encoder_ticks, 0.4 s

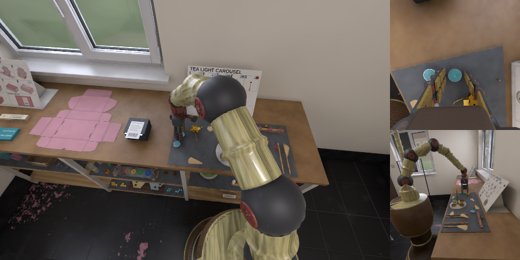R joints -26 27 32 78 1 43 -49, 598 286 38, 0 1 -100, 96 -26 0, 52. Torso joints 185. Base. Camera 51 197 865, 57 1 -82, 2 -100 0
1747,2360,2410,2932,2057,2532,1492,52,185,0,0,2048

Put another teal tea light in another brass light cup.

1745,2360,2410,2932,2052,2534,1497,8,185,0,0,2048
